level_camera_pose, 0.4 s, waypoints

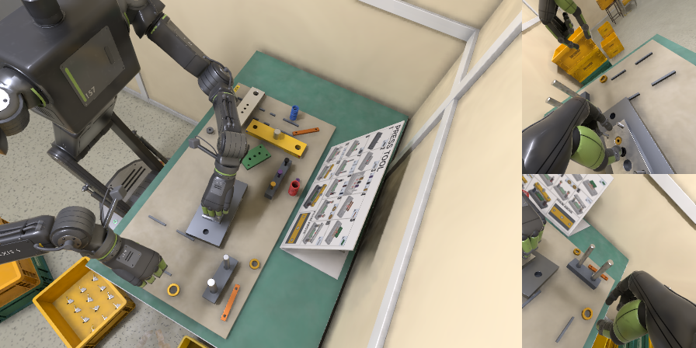R -207 796 164, 0 100 0, 93 0 -38, 14, tips 15 26 125, 15 67 125, 6 43 74, -10 41 66, -21 39 60. L -79 892 355, 0 100 0, 36 0 93, 15, tips 15 -26 125, 15 -68 126, 6 -44 74, -10 -40 66, -22 -39 60. Base. Camera 972, 6 88 46, 100 -7 0
R448699291500600500593500462014t500500500i500500500m500500500r500500500l500500500 L480723339500600500536500593015t500500500i500500500m500500500r500500500l500500500 B500500500

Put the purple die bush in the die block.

Rt500499500i500499500 L483714341500600500521500598015l501500500
